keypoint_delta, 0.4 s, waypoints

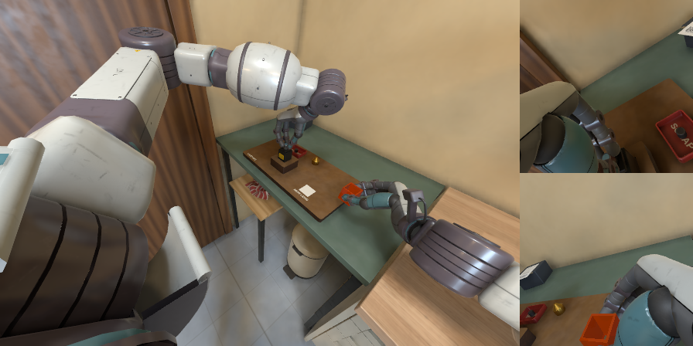R 277 379 340, -48 57 66, 81 0 59, 34, tips 21 29 153, 29 83 154, 6 83 155. L 104 353 573, -4 100 4, 65 6 -76, 4, tips 22 -45 153, 34 -68 155, 9 -71 154. Base. Camera 473, 0 66 75, 100 0 0

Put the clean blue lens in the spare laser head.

R500500500512501509488501492t502529492i500480494m501489496 L500501504498500502504501495t501489497i499505498m500506498 B500500500
